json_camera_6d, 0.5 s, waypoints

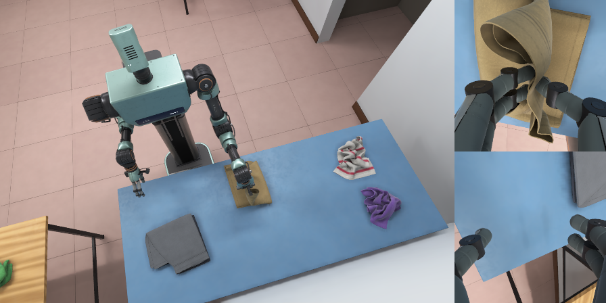R -470 199 1383, 12 74 66, 14 64 -75, 85, tips 0 -52 146, 12 51 147, -12 50 147. L 111 193 1398, 17 36 92, -93 36 3, 0, tips 0 13 143, 12 -3 146, -12 -4 146. Base. Camera 2301, -4 -40 -91
{"right": {"position": [-0.470, 0.199, 1.383], "rotation": [0.983, -0.183, 0.025, 0.138, 0.643, -0.753], "gripper": 0.085, "thumb": [0.000, -0.052, 0.146], "index": [0.012, 0.051, 0.147], "middle": [-0.012, 0.050, 0.147]}, "left": {"position": [0.111, 0.193, 1.398], "rotation": [0.319, 0.863, -0.391, -0.933, 0.359, 0.031], "gripper": 0.000, "thumb": [0.000, 0.013, 0.143], "index": [0.012, -0.003, 0.146], "middle": [-0.012, -0.004, 0.146]}, "base": [0.000, 0.000, 0.000]}

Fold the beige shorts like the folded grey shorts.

{"right": {"position": [-0.472, 0.199, 1.383], "rotation": [0.983, -0.184, 0.024, 0.139, 0.644, -0.753], "gripper": 0.085, "thumb": [0.000, -0.052, 0.146], "index": [0.012, 0.050, 0.147], "middle": [-0.012, 0.051, 0.146]}, "left": {"position": [0.109, 0.193, 1.396], "rotation": [0.319, 0.863, -0.392, -0.933, 0.359, 0.031], "gripper": 0.000, "thumb": [0.000, -0.008, 0.132], "index": [0.012, 0.018, 0.134], "middle": [-0.012, 0.015, 0.135]}, "base": [0.000, 0.000, 0.000]}
